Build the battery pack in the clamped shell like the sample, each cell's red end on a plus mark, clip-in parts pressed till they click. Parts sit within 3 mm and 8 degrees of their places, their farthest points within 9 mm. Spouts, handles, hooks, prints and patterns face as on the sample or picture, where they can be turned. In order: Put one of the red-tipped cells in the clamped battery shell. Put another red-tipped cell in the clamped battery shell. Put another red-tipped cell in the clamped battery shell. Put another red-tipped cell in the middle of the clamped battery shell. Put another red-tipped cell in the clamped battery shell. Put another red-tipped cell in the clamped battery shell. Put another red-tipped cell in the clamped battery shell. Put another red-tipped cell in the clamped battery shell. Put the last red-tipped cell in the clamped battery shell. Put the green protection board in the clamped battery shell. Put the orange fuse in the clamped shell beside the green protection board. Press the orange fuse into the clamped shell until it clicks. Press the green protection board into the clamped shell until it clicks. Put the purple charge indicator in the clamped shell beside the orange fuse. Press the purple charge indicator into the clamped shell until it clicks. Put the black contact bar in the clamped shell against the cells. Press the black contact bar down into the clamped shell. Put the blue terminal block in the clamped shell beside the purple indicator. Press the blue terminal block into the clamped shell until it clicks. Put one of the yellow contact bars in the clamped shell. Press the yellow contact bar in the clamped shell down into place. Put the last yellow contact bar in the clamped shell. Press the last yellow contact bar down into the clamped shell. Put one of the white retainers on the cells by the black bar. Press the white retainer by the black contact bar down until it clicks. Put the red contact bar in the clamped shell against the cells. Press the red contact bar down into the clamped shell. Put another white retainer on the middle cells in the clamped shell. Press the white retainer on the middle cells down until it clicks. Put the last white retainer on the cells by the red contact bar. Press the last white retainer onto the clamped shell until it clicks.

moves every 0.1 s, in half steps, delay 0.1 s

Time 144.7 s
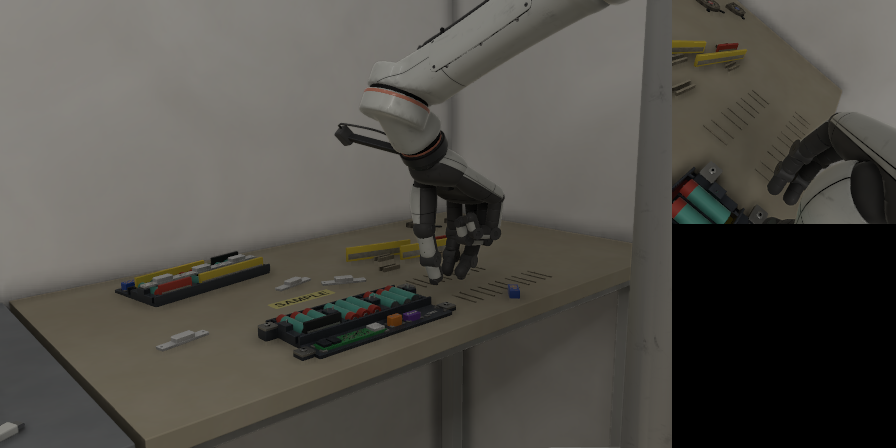C512 R539574498498600500574501567024t522544677i534589678m509590678r486557594l470555585e586473402

R544500521499536498500
R544500523500536500500
R542500523500536500500
R544498521499538498500
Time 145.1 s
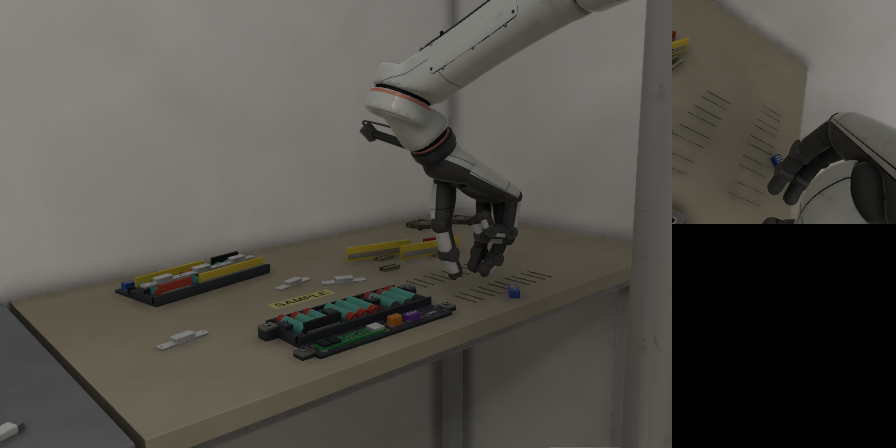C512 R548574503498600500590502544024t522544677i534589678m509590678r486557594l470555585e583475408

R544500521499536498500
R542500521499536498500
R542504521499536498500
R542514521500536500500
